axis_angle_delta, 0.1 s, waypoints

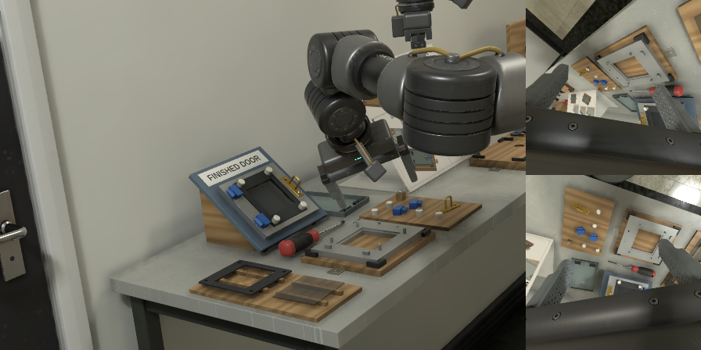R 378 -84 291, 0 0 -100, 0 100 0, 110. L 462 165 163, -20 -58 -79, 96 6 -29, 110. Base. Camera 395 1465 560, 18 -95 -27, -98 -16 -11

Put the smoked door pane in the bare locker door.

right position: 0.0 0.0 0.0
left position: 0.9 0.0 -1.6; rotation: 0.53 -0.51 -0.68 22.4
base: 0.0 0.0 0.1
